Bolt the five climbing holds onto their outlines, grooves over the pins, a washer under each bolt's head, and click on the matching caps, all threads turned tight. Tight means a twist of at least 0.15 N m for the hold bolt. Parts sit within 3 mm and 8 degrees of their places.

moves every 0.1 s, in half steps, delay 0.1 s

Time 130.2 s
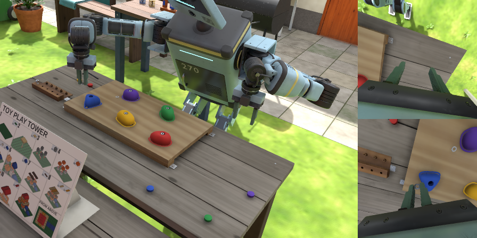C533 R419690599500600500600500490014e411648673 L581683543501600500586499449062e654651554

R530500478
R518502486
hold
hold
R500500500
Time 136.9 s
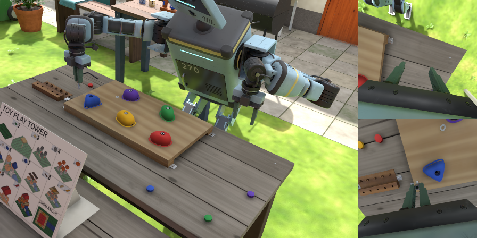C533 R412689602499600499581500442011e411647679 L581683543501600500586499449062e654652554

R560498466
R539500478
R523502487
R510500494
hold
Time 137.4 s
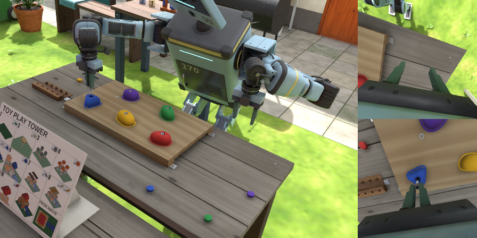C533 R425689595500600499581499442011e412647670 L581683543500600500586499449062e654652554

hold
hold
R500524500
R500546500
R500548500
R500534500
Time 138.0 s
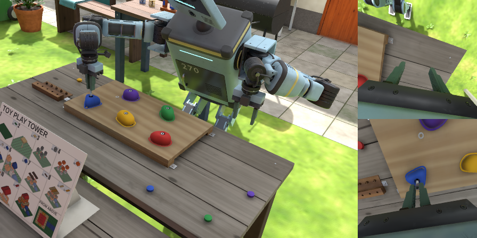C533 R425693595500600499581500442011e412649670 L581683543500600500586499449062e654652554

R500530500
R500528500
R500518500
hold
hold
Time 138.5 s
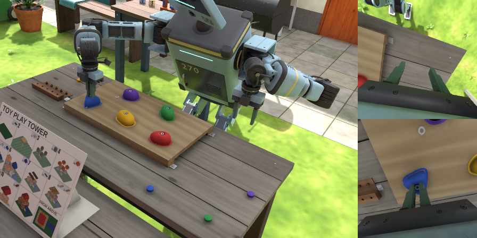C533 R425701595500600499581499442011e412652671 L581683543500600500586499449062e654652554

R500500500 L459508512500526500519
R500498500500500500510 L418514526500550500500
R497498499500500500507 L398516531500560500500e405506443
R500494504500500500540 L398516531500562500500e403500450
R509480524500498500540 L400516530501562502500e404492458
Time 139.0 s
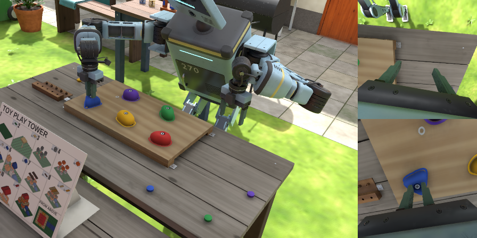C533 R424700595500600499581499442020e412651671 L565686548501600500563499422081e636653543

R517464549500496500535 L402518530501562502500e403496465
R525456570500496500500 L402516530498560501500e398502471
R528460583500494500500 L401516532498560501500e397500478
R530466589500494500500 L401516532501560502500e396488487
R531466591502494499500 L408514527501556502500e405486494
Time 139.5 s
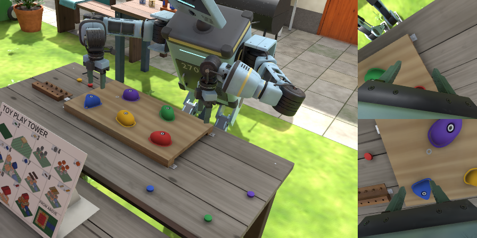C533 R430691611499600499584500445062e411649687 L538690557500600499511499401081e608652536

R533466590502494499500 L443508518500536500500e439492498
R530468583502494499500 L481502505
R520478552
hold
hold
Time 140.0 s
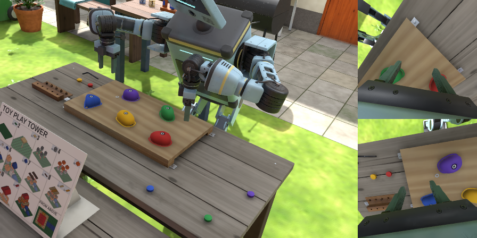C533 R437684630499600499586500449062e412648700 L528692560500600499489499401081e600651536

hold
hold
R501500502
hold
L501500502
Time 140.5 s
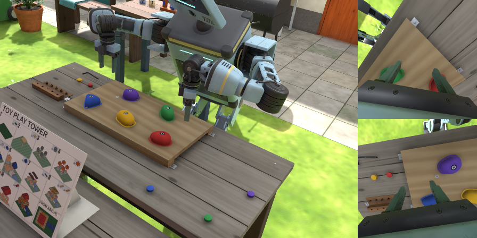C533 R437684630500600500586500449062e412648700 L528692560500600499489499401081e600651536

hold
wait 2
B500499499
B499496498
B498491497
B497486495
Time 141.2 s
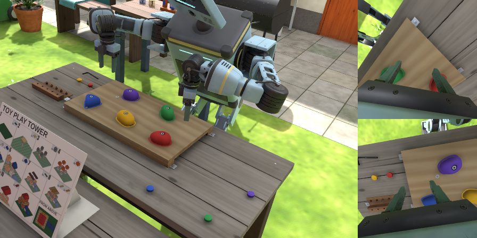C533 R436684631500600500586500448062e411648702 L527692561500600499489499401081e598651537

B496481493
B496477491
B495474489
B494471488
L500500500 B493468487
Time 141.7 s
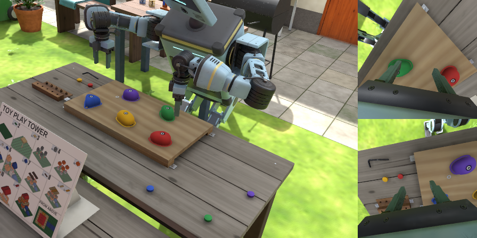C533 R428684641500600500584500446062e405648712 L517692568500600499486499401081e588651543

B493465486
B492464485
B492463485
B492462485
B492462485
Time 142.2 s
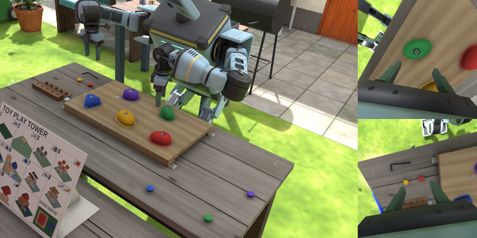C533 R411684663500600500581500441062e391648738 L496692586500600499481499402081e563651557

B492463485
B492464486
B493466486
B494469487
B494472489
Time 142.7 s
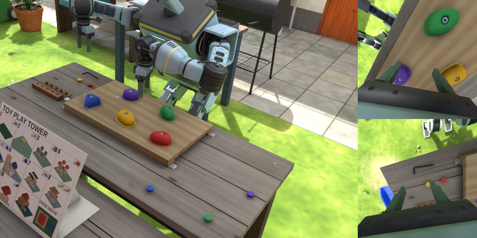C533 R397684685500600500578500437062e381648760 L477692603500600499475499403081e543651570

B495475490
B496479491
B496483493
B497488495
B499492497
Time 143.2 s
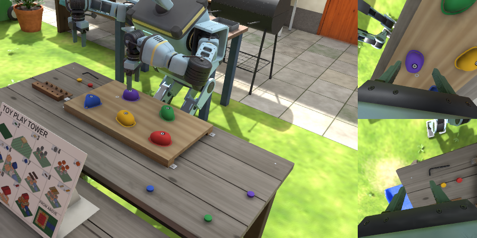C533 R389684698500600500576500435062e377648771 L467692613500600499472499404081e534651577

hold
hold
hold
hold
hold
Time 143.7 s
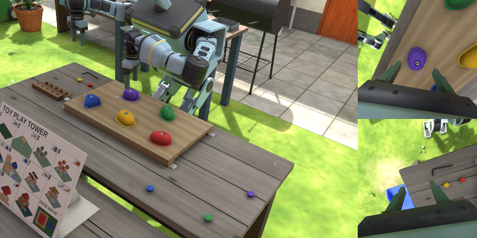C533 R388684700500600500575500434062e376648773 L465692615500600499472499404081e532651578

hold
hold
hold
L498524501
L498550501
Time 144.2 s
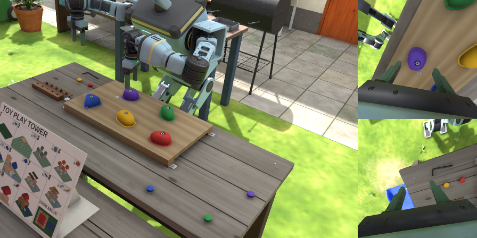C533 R388684700500600500575500434062e376648774 L465692615500600499472499404081e532651579

L498558501
L498554501
L498548501
L500538500
L500522500
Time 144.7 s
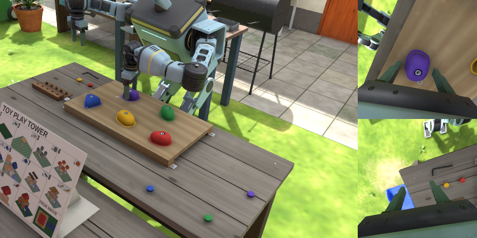C533 R388684700500600500575500434062e376648774 L465707615500600499472499404081e532659579

hold
hold
L500500500500500500466
hold
hold
hold
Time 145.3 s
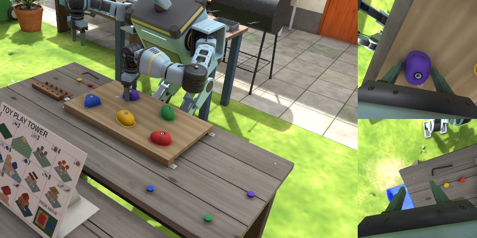C533 R388684700500600500575500434062e376648774 L464708615500600499472499404060e532660579

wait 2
L500498500
L500492500
L500486500
L500484500
L500484500
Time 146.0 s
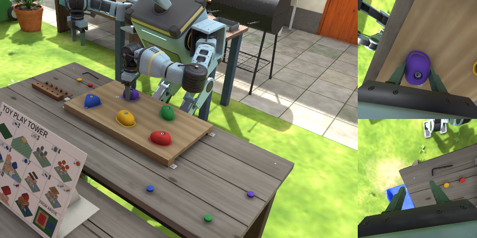C533 R388684700500600500575500434062e376648774 L465707615500600499472499404056e532659579

L500482500
L500476500
L500474500
hold
hold
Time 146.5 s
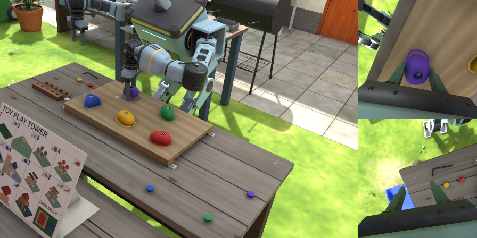C533 R388684700500600500575500434062e376648774 L465703615500600499472499404056e532657579

hold
hold
hold
L510500498
L521500494
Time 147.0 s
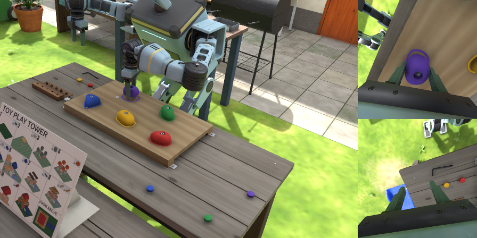C533 R388684700500600500575500434062e376648774 L465703615500600499472499404056e533657578

L528500494e530494495
L524498495
L514498497
hold
L502504499
